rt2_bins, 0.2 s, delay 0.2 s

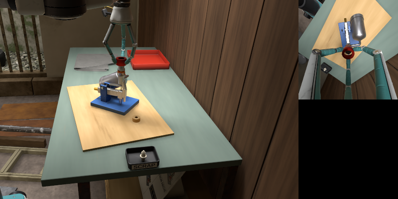R 606 27 228, 0 0 -100, 99 17 0, 35, tips 0 -25 199, 21 12 199, -20 12 199. Camera 403 -923 562, 29 84 -46, 95 -30 5

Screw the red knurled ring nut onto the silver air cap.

0 128 128 124 128 128 128 225 128 128 128 128 128 128 128 128 128
